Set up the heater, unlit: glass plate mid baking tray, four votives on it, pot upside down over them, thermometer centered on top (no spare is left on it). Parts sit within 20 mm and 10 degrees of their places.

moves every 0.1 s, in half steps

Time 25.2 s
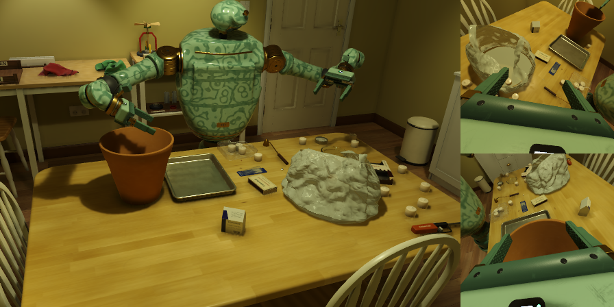C526 R442632583582553521524500403110e382617642 L606621656447558438424500566110e623627749

B490554525
B489556526
B489558526
B490558526
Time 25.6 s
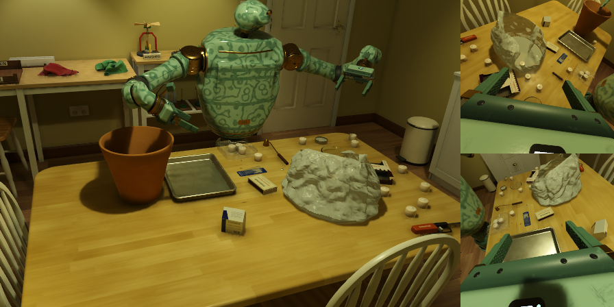C526 R472632589581553526531500405110e412617644 L630621673451558435420500560110e643627769

B490558526
B490557526
B489557526
B490555525
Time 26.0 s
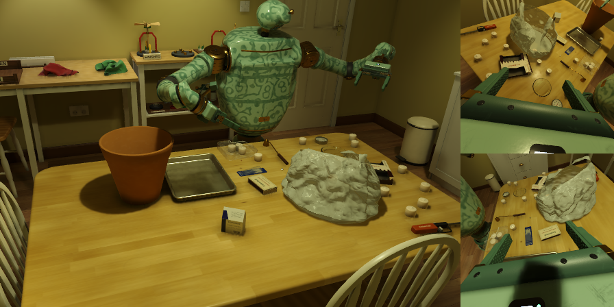C526 R510633600578553533539500408110e441617649 L660622697457558431415500553110e662627791

B490553524
B491550523
B492547521
B493543519
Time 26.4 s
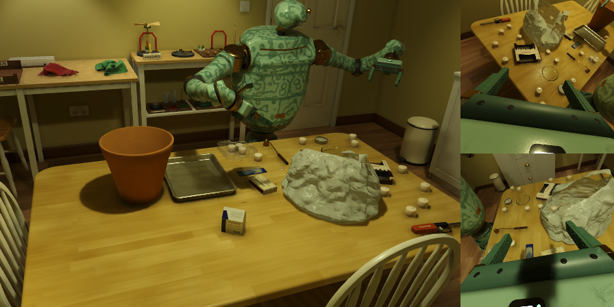C526 R538632610576553538545500411110e467617655 L682621718461557428412500547110e678627812

B493540518
B493536516
B494531514
B496526512
